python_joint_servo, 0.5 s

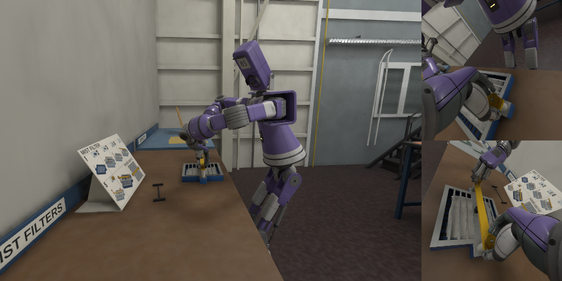R joints 120 58 -128 121 69 -26 17, 412 -134 104, -1 0 -100, 56 83 0, 42, tips 15 18 125, 23 75 126, 6 75 126, -10 40 65. L joints 104 43 -104 89 125 -73 -96, 418 135 105, 0 1 -100, 65 76 0, 42, tips 15 -19 124, 24 -75 125, 7 -75 125, -10 -41 65. Torso joints 486. Base. Camera 481 1252 465, -9 -98 -19, -100 10 0
right.servo_j([2.098, 1.005, -2.237, 2.116, 1.208, -0.462, 0.289])
right.gripper.move(0.042)
right.move_thumb(0.015, 0.018, 0.125)
right.move_index(0.023, 0.075, 0.126)
right.move_middle(0.006, 0.075, 0.126)
right.move_ring(-0.010, 0.040, 0.065)
left.servo_j([1.813, 0.749, -1.817, 1.554, 2.187, -1.268, -1.669])
left.gripper.move(0.042)
left.move_thumb(0.015, -0.019, 0.124)
left.move_index(0.024, -0.075, 0.125)
left.move_middle(0.007, -0.075, 0.125)
left.move_ring(-0.010, -0.041, 0.065)
torso.move(0.486)
base.move(0.000, 0.000, 0.000)

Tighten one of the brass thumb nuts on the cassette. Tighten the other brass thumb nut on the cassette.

right.servo_j([1.902, 0.972, -1.961, 1.869, 2.012, -0.732, -0.959])
right.gripper.move(0.043)
right.move_thumb(0.015, 0.017, 0.125)
right.move_ring(-0.010, 0.040, 0.066)
left.servo_j([1.857, 0.933, -1.892, 1.790, 2.087, -0.865, -1.150])
left.move_thumb(0.015, -0.018, 0.124)
left.move_index(0.024, -0.076, 0.125)
